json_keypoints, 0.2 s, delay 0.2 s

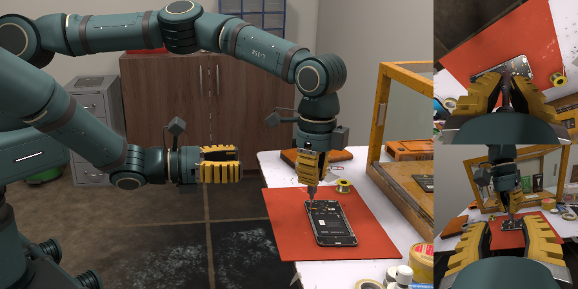R 561 318 123, 70 72 0, 72 -70 -1, 46. L 673 421 91, 0 0 -100, -11 99 0, 8. Camera 1009 -212 447, -63 68 -38, 74 67 -2
{"right": {"points": [477.1, 232.2, 123.5, 537.3, 341.1, 123.4, 584.5, 295.1, 122.8]}, "left": {"points": [673.1, 421.7, 210.9, 671.6, 435.6, 90.9, 674.7, 407.4, 90.9]}}

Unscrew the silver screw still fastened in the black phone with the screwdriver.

{"right": {"points": [477.1, 232.2, 123.2, 537.7, 340.6, 123.4, 584.0, 295.6, 122.9]}, "left": {"points": [671.8, 421.2, 205.6, 669.3, 432.2, 85.6, 674.6, 409.7, 85.7]}}
